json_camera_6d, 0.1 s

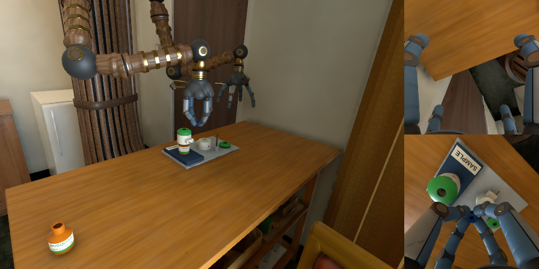R -19 -56 914, -3 93 36, 82 -18 54, 17, tips 0 -17 178, 18 0 178, 0 20 178, -19 0 178. L 200 -195 1286, -4 93 36, -43 31 -85, 195, tips 0 110 179, 110 0 179, 0 -110 179, -110 0 179. Base. Camera 427, 4 -93 -36
{"right": {"position": [-0.019, -0.056, 0.914], "rotation": [-0.574, -0.312, 0.757, 0.818, -0.184, 0.545], "gripper": 0.017, "thumb": [0.000, -0.017, 0.178], "index": [0.018, 0.000, 0.178], "middle": [0.000, 0.020, 0.178], "ring": [-0.019, 0.000, 0.178]}, "left": {"position": [0.200, -0.195, 1.286], "rotation": [0.902, 0.193, -0.387, -0.430, 0.308, -0.849], "gripper": 0.195, "thumb": [0.000, 0.110, 0.179], "index": [0.110, 0.000, 0.179], "middle": [0.000, -0.110, 0.179], "ring": [-0.110, 0.000, 0.179]}, "base": [0.000, 0.000, 0.000]}

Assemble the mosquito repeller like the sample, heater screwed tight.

{"right": {"position": [-0.047, -0.047, 0.865], "rotation": [-0.574, -0.316, 0.755, 0.818, -0.174, 0.549], "gripper": 0.002, "thumb": [0.000, -0.004, 0.170], "index": [-0.001, 0.000, 0.167], "middle": [0.000, 0.000, 0.167], "ring": [0.001, 0.000, 0.167]}, "left": {"position": [0.200, -0.195, 1.286], "rotation": [0.902, 0.192, -0.387, -0.430, 0.308, -0.848], "gripper": 0.195, "thumb": [0.000, 0.110, 0.179], "index": [0.110, 0.000, 0.179], "middle": [0.000, -0.110, 0.179], "ring": [-0.110, 0.000, 0.179]}, "base": [0.000, 0.000, 0.000]}
